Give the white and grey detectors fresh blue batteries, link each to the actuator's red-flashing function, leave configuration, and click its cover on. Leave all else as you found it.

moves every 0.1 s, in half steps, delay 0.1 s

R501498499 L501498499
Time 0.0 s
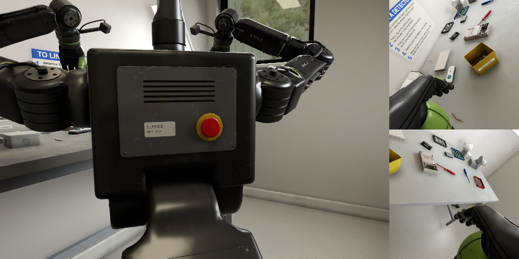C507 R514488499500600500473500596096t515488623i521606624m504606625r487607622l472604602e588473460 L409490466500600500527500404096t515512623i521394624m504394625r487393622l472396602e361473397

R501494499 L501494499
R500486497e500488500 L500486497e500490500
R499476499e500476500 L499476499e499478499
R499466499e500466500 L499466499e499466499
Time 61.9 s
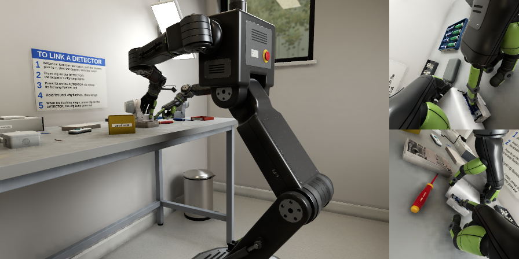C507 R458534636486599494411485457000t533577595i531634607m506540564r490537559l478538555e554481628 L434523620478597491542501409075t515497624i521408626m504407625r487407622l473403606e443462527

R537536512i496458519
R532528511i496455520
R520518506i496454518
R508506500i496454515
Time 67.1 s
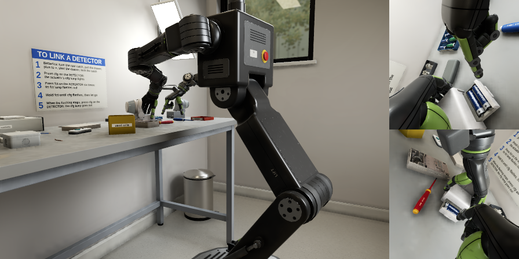C507 R465520639495600498410495456072t515488623i515606624m506544575r490540566l478539559e559473632 L435523621479597490542500409082t518501624i521404625m504404625r487405622l473406607e444461527

L500498497t498513498i500490499m500489500
Lt498508499r500492500
Lt498500500
Ll500499499
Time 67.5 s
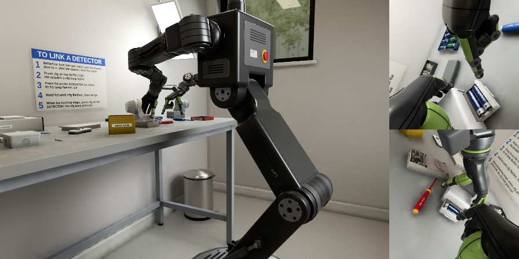C507 R465520639495600498410495456072t515488623i515606624m506544575r490540566l478539559e559473632 L435523621479597490542500409096t516514623i521394624m504394625r487394622l472396603e444461527

hold
hold
L502496496
L503486497e501506499
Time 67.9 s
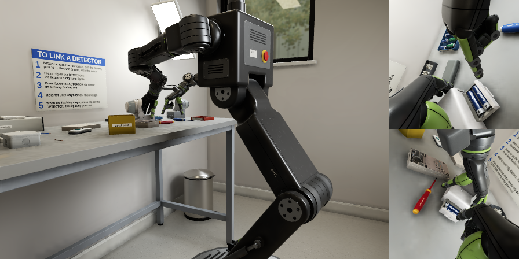C507 R465520639495600498410495456072t515488623i515606624m506544575r490540566l478539559e559473632 L435523621479597490542500409096t515513623i521394624m504394625r487393622l473399604e444462527

R500496497500504500500t500511502i500490502 L504472496503500500500e496508493
R497496494500522497500t500517502i500483502 L514458483508502500500
R493494490500540497500t500515501i500484501 L525450468516506499500
R492494486500554497500t500511500i500488500 L528468451524508499500
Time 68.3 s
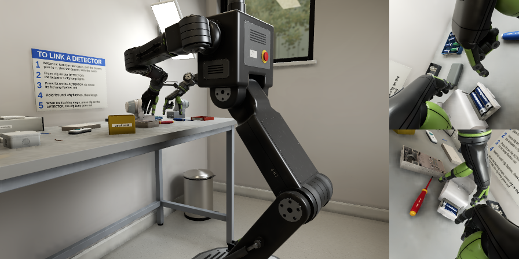C507 R464520638496600498404496471049t515503625i515590626m506544575r490540566l478539559e561473632 L438515618479598497541506409096t515513623i521394624m504394625r487393622l473399604e438461522

R492494486500562497500t500510500i500489500 L530492438527508499500
R490494487496562498500t500513500i500488500 L531508434527510499500
R490494490490560501500t500512500i500488500 L528512440527510499500
R493496490483558505500t500509500i500495500 L516524459517506498500
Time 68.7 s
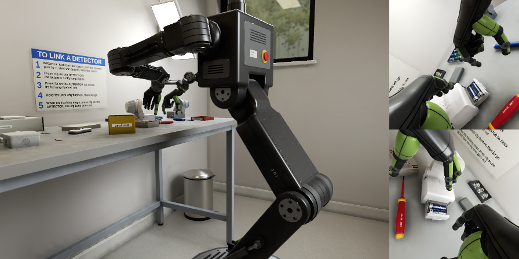C507 R462519636496600496401497517029t515516625i515576626m506544575r490540566l478539559e564472633 L444515606480596519534525410096t515513623i521394624m504394625r487393622l473399604e429467504

R495496491479554512500t500503500i500495500 L505532482507502499500e498522480
R497496494473550518500t500507498i500489498m500500499r500500499l500501499 L500532494
R497496494468548522500t500503500i500497500r499500500l501500500 L500524497
R499498493464546526500t500513497i501488497m500500499r500500499l501500499 L500512497
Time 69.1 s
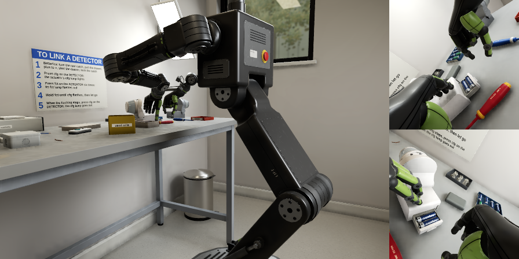C507 R460518634480596481416493554017t515524624i515567625m506544574r490540565l479539559e567476631 L444521604480595522534528410096t515513623i521394624m504393625r487393622l473399604e428472501

R499498493463544530500t500499501i500504501m500500501r500500501l500500501e533524491
R499498493463544530500m500500501
R499498493464542529500t500494501 Li500501500
R500502492467536526500 Lm501502500
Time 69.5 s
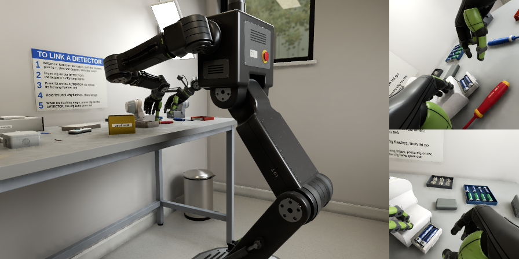C507 R459518632450581468440495580019t515523625i516570626m507544575r490540566l478539560e574483628 L444521604480595523534528410096t515513623i521394624m504393625r487393622l473399604e428472501

R499500493474530522500
R499498493487518512500
hold
R500498497
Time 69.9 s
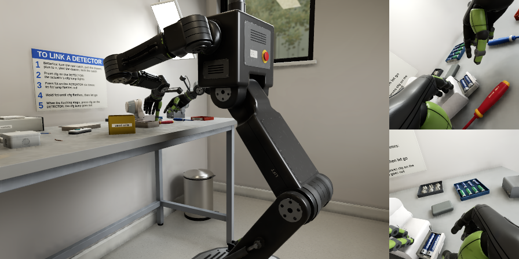C507 R458518632438571467452500588020t515523624i516571626m507544575r490540566l478539560e577488626 L444521604480595523534528410096t515513623i521394624m504393625r487393622l473399604e428472501

hold
Li500502501m500503501
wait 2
R499498496 Li500502500
hold
Li500502500m500503501
Li500503501
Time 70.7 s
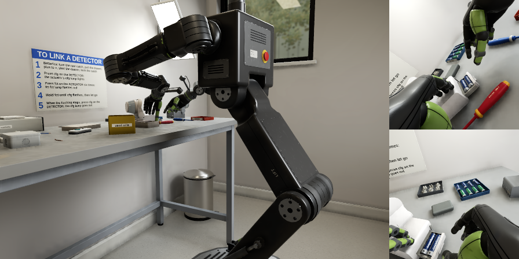C507 R458518631438571467452500588020t515523624i516571626m507544575r490540566l478539560e576488626 L444521604480595523534529410096t515512623i521395624m504393625r487393622l473399604e428472501

Li500506502
L502504496i500507502
L502510496i500507502
L502514496i500507502
L500516494i500508502
L500518494i499509502
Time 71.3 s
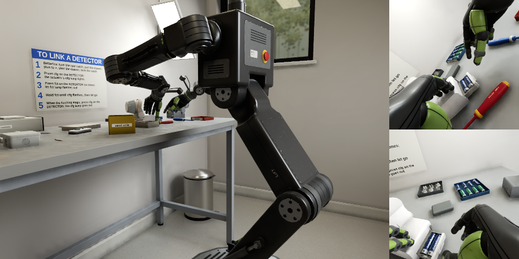C507 R458518631438571467452499588020t515523624i516571626m507544575r490540566l478539560e576488626 L444522604479595524534530411096t515513623i521397625m504393625r487393622l473399604e429473500

Li499510502
Li499511503
Li500512503m501503501
R500498497
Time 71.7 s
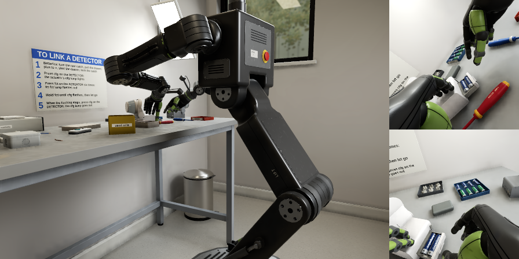C507 R458518631438571467452500588020t515523624i516571626m507544575r490540566l478539560e576488626 L444522604479594525533531411096t515513623i521397625m503393625r487393622l473399604e429473500

R490500493500500497500 L500518494
R475504485500500494500 L500520494
R458506479502500490500 L500522494m502503500
R448508475503500489500
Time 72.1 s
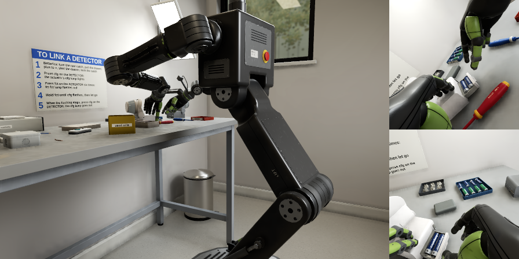C507 R453519629441574467452501588020t515523624i516571626m507544575r490540566l478539560e570489625 L444522604479594526533532411096t515513623i521397625m503394625r487393622l473399604e429474500

R448508475503500489500
R455510476504500490500 L499522493
R469512482503500494500
R483518488502500496500 Lm501503501
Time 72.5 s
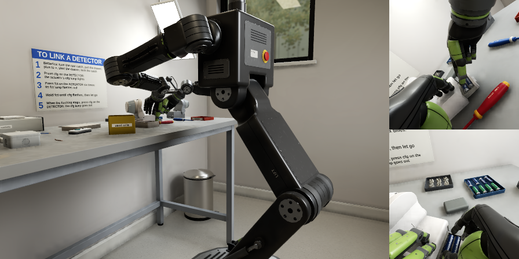C507 R444521624446578468452503588020t515523624i516571626m507544575r490540566l478539560e559491623 L444522604479594526533532411096t515513623i521397625m504393625r487393622l473399604e429474500

R493516496 L500522494
L500524494
hold
Lm501504502
hold
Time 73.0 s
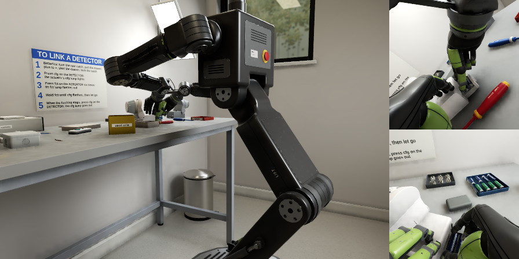C507 R443524624447579469452503588020t515523624i516571626m507544575r490540566l478539560e556493622 L444522604479594527533533411096t515513623i521397625m504393625r487393622l473399604e429474500

hold
hold
R500500503
hold
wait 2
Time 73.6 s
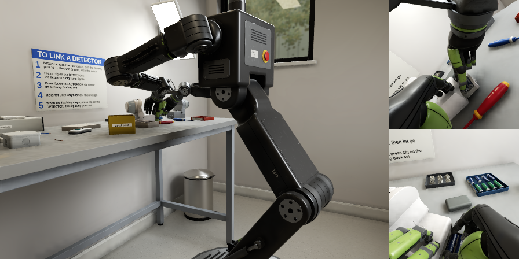C507 R443524624447579469452503588020t515523624i516571626m507544575r490540566l478539560e557493622 L444522604479594527533533411096t515513623i521397625m504393625r487393622l473398604e429474500

R499500499500502500500 Lm501505501
R499504499
R499508499 Li501511502
R499510499
R499510499
